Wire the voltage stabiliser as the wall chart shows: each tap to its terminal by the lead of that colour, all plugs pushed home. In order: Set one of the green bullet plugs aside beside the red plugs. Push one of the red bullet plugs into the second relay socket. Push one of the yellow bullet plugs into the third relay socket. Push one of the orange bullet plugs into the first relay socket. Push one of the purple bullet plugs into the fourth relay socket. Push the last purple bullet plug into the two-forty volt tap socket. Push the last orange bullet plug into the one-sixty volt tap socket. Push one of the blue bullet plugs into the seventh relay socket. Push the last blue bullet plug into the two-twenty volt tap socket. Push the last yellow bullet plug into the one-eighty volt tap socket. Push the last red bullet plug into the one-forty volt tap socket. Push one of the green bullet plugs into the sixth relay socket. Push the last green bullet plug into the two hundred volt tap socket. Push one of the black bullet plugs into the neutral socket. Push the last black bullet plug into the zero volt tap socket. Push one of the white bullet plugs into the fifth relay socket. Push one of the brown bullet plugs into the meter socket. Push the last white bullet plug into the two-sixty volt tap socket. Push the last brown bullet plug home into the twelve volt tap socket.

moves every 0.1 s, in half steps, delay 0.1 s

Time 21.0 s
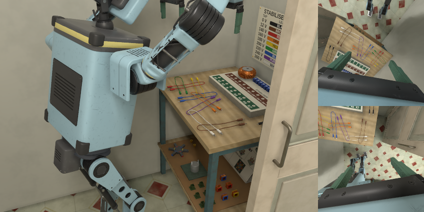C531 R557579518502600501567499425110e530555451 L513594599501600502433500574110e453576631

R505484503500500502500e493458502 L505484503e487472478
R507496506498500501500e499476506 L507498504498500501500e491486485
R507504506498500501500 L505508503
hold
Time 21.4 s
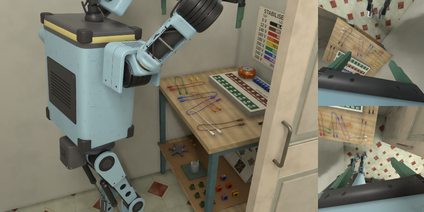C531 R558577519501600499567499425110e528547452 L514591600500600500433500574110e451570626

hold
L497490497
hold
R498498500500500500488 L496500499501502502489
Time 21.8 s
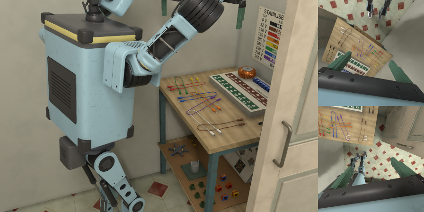C531 R558577519500600499567499425110e529547453 L514592600500600500433500574110e451571627

R500500500 L490508499503508505500
R500500500500500500484 L480520497506516510481e493496504
L465534493508526517500e488490507
R498498500500500500488 L451552490513536524489e486486507
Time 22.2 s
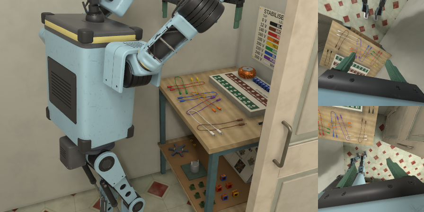C531 R558577519500600499567499425087e529547453 L511595600494600503440494580087e450571628

L438578493519544530500e482480506
R500496500500500500488 L431600497525548533489e479464495
L428622500529548534500e485456480
R499498498500500500489 L429636505529544532489e503472472
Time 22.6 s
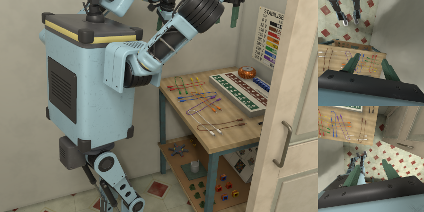C531 R558577520500600499567499425063e529547453 L498614599476594523473471592065e447566628

L436646509528534528500e526508478
R500500500500500498488 L447646513526526521489e543542486
L453652515522518518500e552566488
L457650516519512515489e556578483
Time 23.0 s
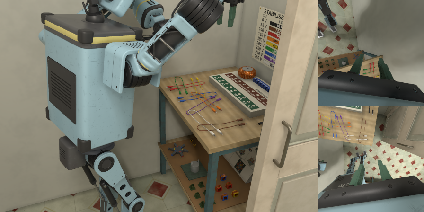C531 R558577519500600499567499425040e529547453 L484646601467581548503450587043e451567624

L459652514515508514500e554590483
L463654515511504513489e550602484
L465654516510500511500
L467654516506496508500
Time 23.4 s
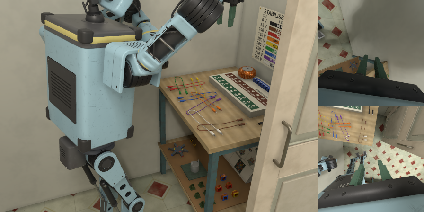C531 R558577519501600499567499425040e529547453 L476679604461571558513442580020e463586620

L467650516502494507500
L465650516500494508500e488646514
L464654514498494508500e455674530
L457656514495492505500e433678527
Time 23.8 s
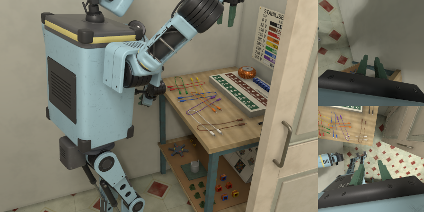C531 R558577519501600499567499425040e529547452 L468712607454567558514441580020e466615620

L453654513491492504500e426656508
L448656510489492503500e421640493
L445654505485494502500e416626481
L436652500482496499500e414612472
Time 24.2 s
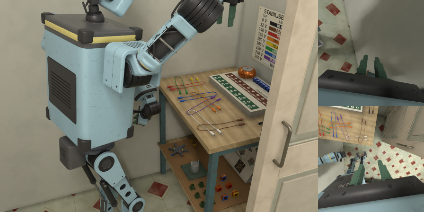C531 R558577519501600499567499425040e529547452 L457746609447569550511447584020e451650621

L428646498478498497500
L416640491473502493500
L406630480469506490500e418560481
L393618473466512487500
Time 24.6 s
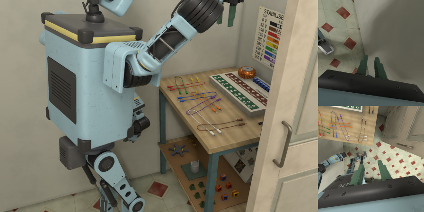C531 R558577519501600499567499425040e529547452 L440777607449577537510462592020e435670614

L382602462465518485500
L377584457464520481500e398528513
L373566449464522481500
L379546449465524483500e397512515
